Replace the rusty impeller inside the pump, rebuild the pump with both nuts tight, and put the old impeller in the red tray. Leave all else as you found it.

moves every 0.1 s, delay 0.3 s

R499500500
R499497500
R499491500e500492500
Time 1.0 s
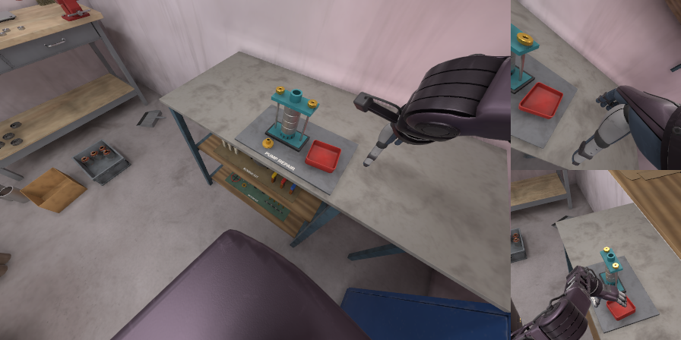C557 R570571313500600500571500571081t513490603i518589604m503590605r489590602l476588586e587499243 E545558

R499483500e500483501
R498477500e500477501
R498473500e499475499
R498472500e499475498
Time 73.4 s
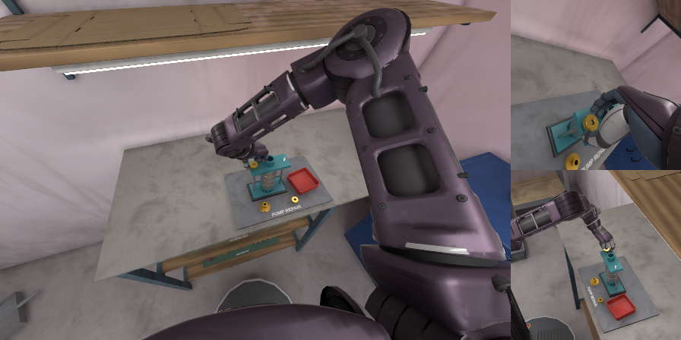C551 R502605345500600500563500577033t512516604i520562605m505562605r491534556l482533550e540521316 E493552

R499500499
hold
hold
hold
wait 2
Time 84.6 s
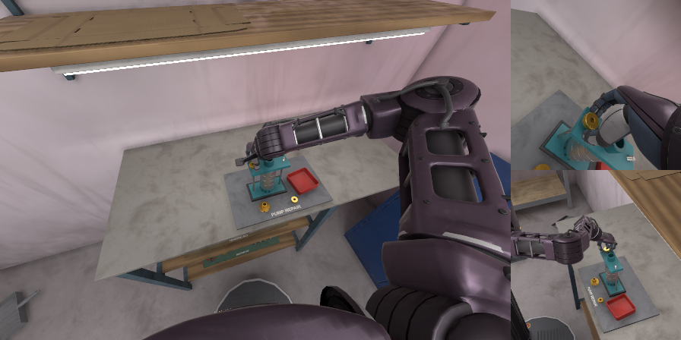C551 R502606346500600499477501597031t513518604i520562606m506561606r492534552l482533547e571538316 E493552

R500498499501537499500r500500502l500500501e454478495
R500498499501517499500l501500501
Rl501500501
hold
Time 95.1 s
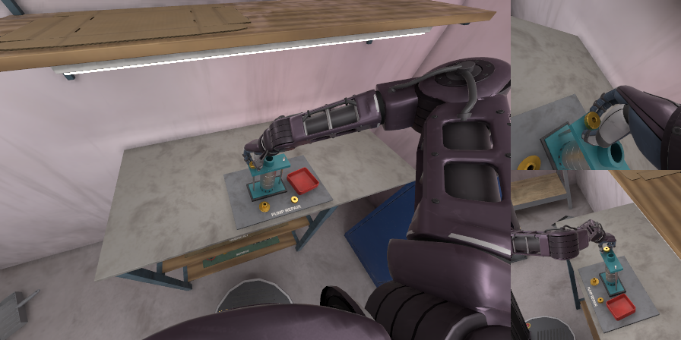C551 R502606345501600499441501580031t513517604i520561605m505561606r492534555l482533549e575531313 E493552

R498499499501555500500e439471507
R499499499500555499500e432465500
R500499499500548499500e443475496
R499499499500529499500
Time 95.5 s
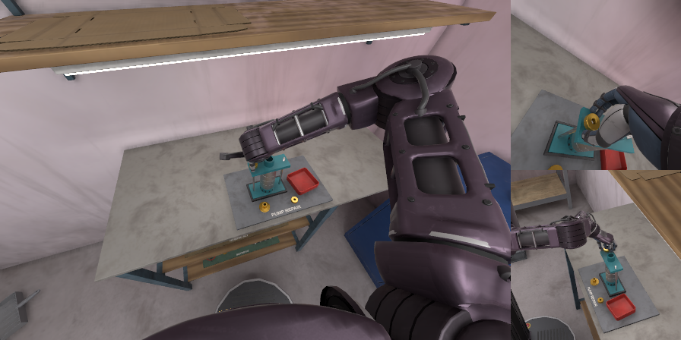C551 R502606346500600500513500599031t513517604i520561605m505561606r492534555l482532550e562532318 E493552

R500499499500511500500
R501499499500502500500
hold
Rt500505500i500495500m500494499
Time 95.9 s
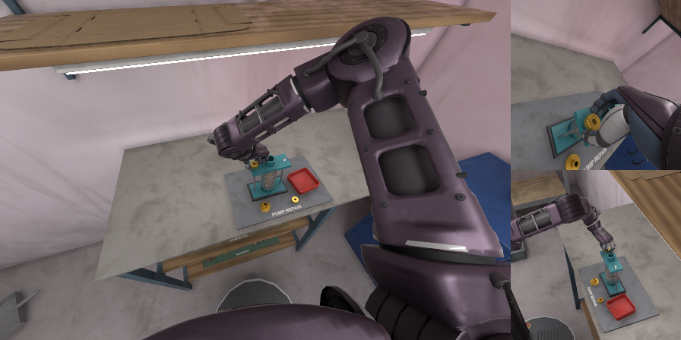C551 R502606346500600500563500578031t513517604i520561605m505561606r492534555l482532550e542523317 E493552

hold
R498500499500499500500i500495500m500494500
R499500499t500499500i500495500m500495500
Ri500494500m500501500
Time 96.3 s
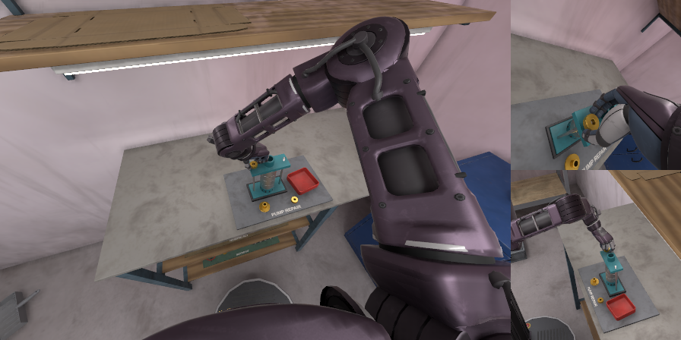C551 R502606346500600500563500577026t513520604i520558605m505558605r492534555l482532550e541523317 E493552

R499499499500499500500t500503499i500499499m500499499
R499499498500493500500t501513497i499496498m500495498r500500499l500501499
R499499498500474500500t501518495i498494497m500492497r500500497l500500498e515493497
R499499499500456500500t501515496
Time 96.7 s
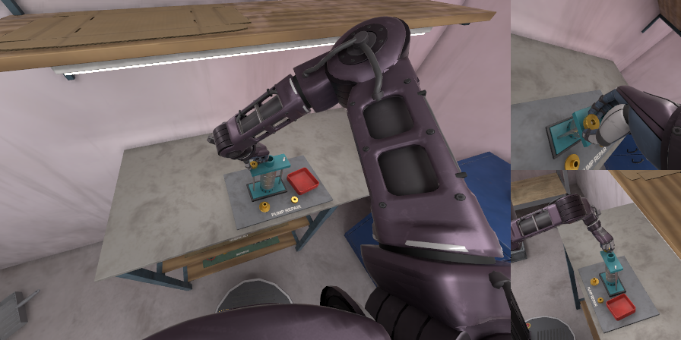C551 R502606346500600500563500578023t513519604i521554606m505556605r492534555l482532550e541523317 E493552

R499499498500447500500t501517496i499492498m500492497l501500498e549507498
R500500498500445500500t501519494i499491497m500491496r500500498l501500498e564525498
R500500499500446500500t501520494i499490497m500489496r500500498e565530494
R500500499500446500500t501521492i498488496r500500498l500500498e551524490
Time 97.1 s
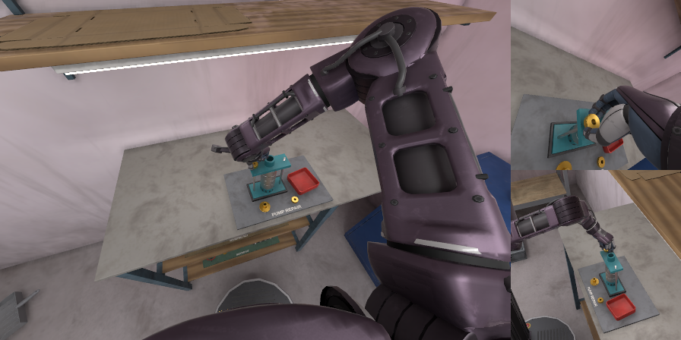C551 R502606346500600500524500597020t513522604i520554605m505555605r492534553l482532548e548520316 E493552

R499500499500447500500t500522492r500500498l500500498e536512489
R499500499499450500500m499489495r500500498
R499500499499460500500m499488495r500500498l500501498
R499500500500469501500e497490498
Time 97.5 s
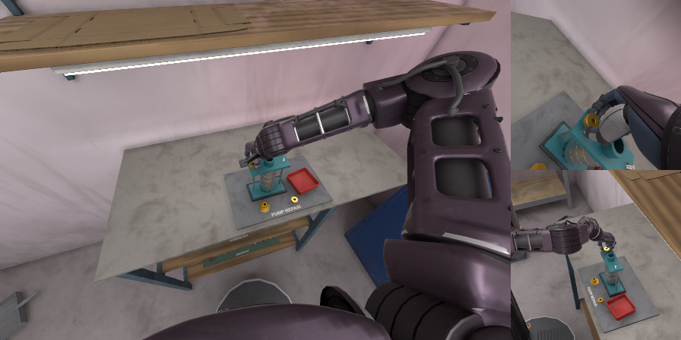C551 R502606345501600500448501586019t514523604i520554605m505555605r492534551l483533546e571530314 E493552

R499500500500474501500e507511500
R499500501500473500500t500517495i499491498m500491497r499501499l500501499e515533502
R499500500500466499500e516550503
R500500500500460500500t499516495i499492498m500492497
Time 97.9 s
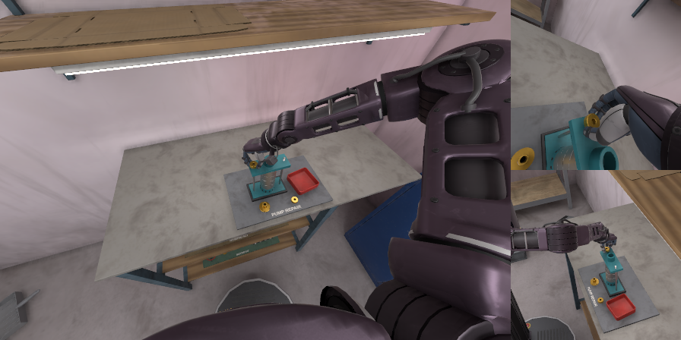C551 R502606346500600500412500547019t513523604i520554605m504554605r492533549l482534544e574526312 E493552

R500500500500454500500t499519494i498491497m500491496r500501499l500501499
R499500500500450500500t500520493i498489496m500489495
R499500500500458501500t500521492i498488496r500501499
R499500500500477500500r500501500
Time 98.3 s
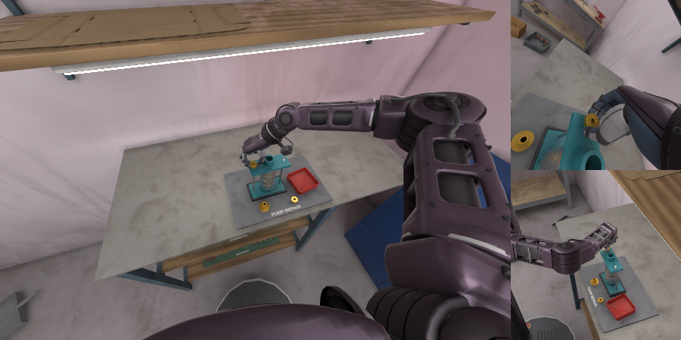C551 R502606346500600500400500499019t514523604i521554606m504555605r491534548l482534543e579543313 E493552

hold
hold
Rt499516495i498491497m500492497
R499500500500504499500t500506499i499497499m500497499
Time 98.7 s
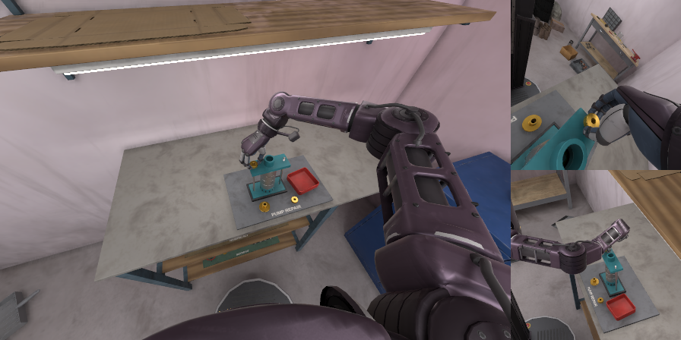C551 R502606346500600500411499454019t514523604i521554605m504554605r492536547l482535543e571551317 E493552

R499500500501522499500t500499500i500501500m500501500e516492494
R499500500501541499500t500497500i500503500m500503500
R500500499501547500500t500495500i500505500m500505500e524478488
R499500499500544501500t499495500i499505500m500505500r500500501l500499503e512466491
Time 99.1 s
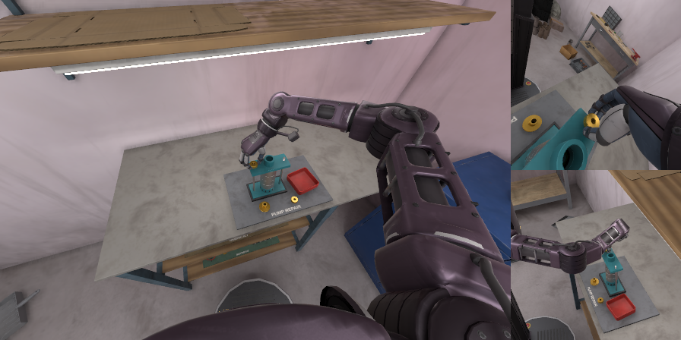C551 R502606346500600500409500458020t514522604i520555605m504555605r492536547l482535543e571551317 E493552

R499499499500540501500t499498500r500498505
R498499498500536500500m501502500r500499504l501498505e497469496
R498499497500533500500l500500503e499486498
R499499498500533500500r500500502l500500502
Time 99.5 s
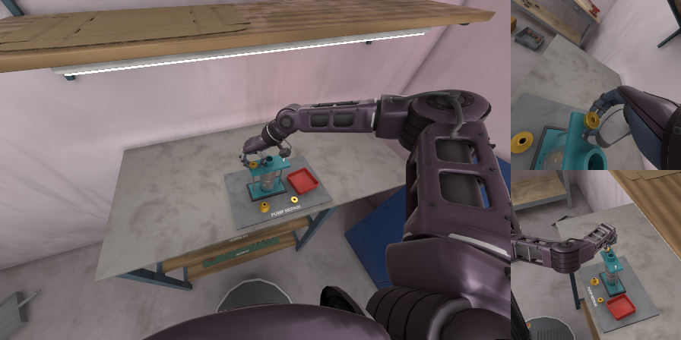C551 R502606346501600500402501520031t513517604i520561605m505560605r492536548l482535544e579542313 E493552

R500499500500539500500i500499500l500500501
R499499501501547500500r500500502l500500501
R497499500501553501500r500500502l500500501e481510511
R497499500501554501500e467502514
